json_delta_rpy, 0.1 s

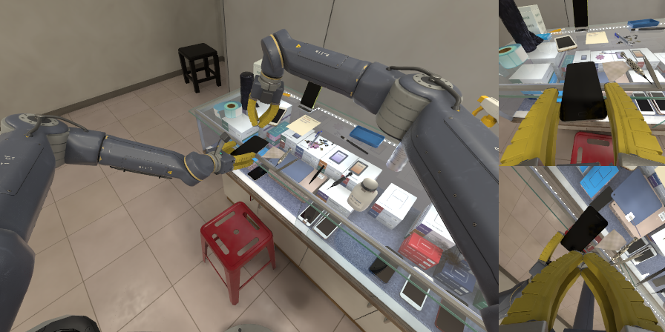R 712 65 1043, 1 20 -98, 3 -98 -20, 0. L 692 118 916, 78 -50 -37, -54 -84 0, 75. Camera 99 11 1484, 68 9 -73, 14 -99 0

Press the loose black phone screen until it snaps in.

{"right": {"position": {"x": -14.5, "y": -14.9, "z": 7.7}, "rotation": {"roll": -1.1, "pitch": -0.2, "yaw": 0.0}}, "left": {"position": {"x": 0.2, "y": -1.0, "z": 8.0}, "grip": 0.54}}
